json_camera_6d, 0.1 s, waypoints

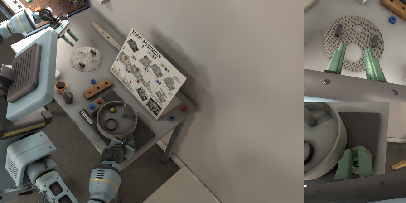R -110 195 1468, 28 -17 95, 87 46 -17, 13. L -449 -342 1728, 61 65 46, -40 75 -52, 35. Base. Camera 2271, 12 -52 -84
{"right": {"position": [-0.110, 0.195, 1.468], "rotation": [0.411, -0.869, -0.274, 0.869, 0.464, -0.171], "gripper": 0.013}, "left": {"position": [-0.449, -0.342, 1.728], "rotation": [0.683, -0.132, -0.718, -0.404, 0.752, -0.522], "gripper": 0.035}, "base": [0.000, 0.000, 0.000]}

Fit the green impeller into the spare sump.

{"right": {"position": [-0.111, 0.199, 1.474], "rotation": [0.403, -0.873, -0.274, 0.873, 0.457, -0.170], "gripper": 0.000}, "left": {"position": [-0.448, -0.341, 1.728], "rotation": [0.683, -0.132, -0.718, -0.404, 0.752, -0.522], "gripper": 0.035}, "base": [0.000, 0.000, -0.001]}
